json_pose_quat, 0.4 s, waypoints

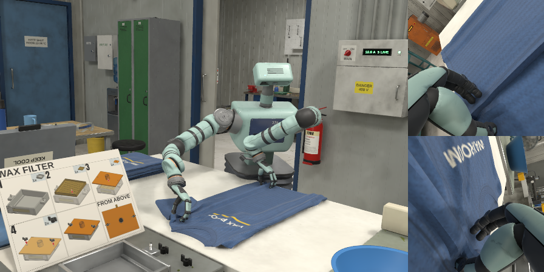R 657 -491 814, 28 -30 -91, 81 58 5, 38, tips 13 14 104, 18 64 105, 3 64 105. L 303 -51 813, 0 1 -100, -77 -64 -1, 40, tips 12 -13 104, 18 -66 105, 3 -66 105. Base. Camera 2020 -615 1386, -97 15 -19, 15 99 3
{"right": {"position": [0.657, -0.491, 0.814], "rotation": [0.199, 0.451, 0.867, -0.072], "gripper": 0.038, "thumb": [0.013, 0.014, 0.104], "index": [0.018, 0.064, 0.105], "middle": [0.003, 0.064, 0.105]}, "left": {"position": [0.303, -0.051, 0.813], "rotation": [0.005, -0.905, 0.425, 0.000], "gripper": 0.040, "thumb": [0.012, -0.013, 0.104], "index": [0.018, -0.066, 0.105], "middle": [0.003, -0.066, 0.105]}, "base": [0.000, 0.000, 0.000]}

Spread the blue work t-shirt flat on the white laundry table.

{"right": {"position": [0.659, -0.490, 0.812], "rotation": [0.198, 0.451, 0.867, -0.071], "gripper": 0.014, "thumb": [0.014, 0.032, 0.101], "index": [0.018, 0.053, 0.103], "middle": [0.003, 0.058, 0.104]}, "left": {"position": [0.305, -0.049, 0.810], "rotation": [0.006, -0.905, 0.425, 0.000], "gripper": 0.016, "thumb": [0.014, -0.032, 0.101], "index": [0.018, -0.055, 0.104], "middle": [0.003, -0.061, 0.104]}}
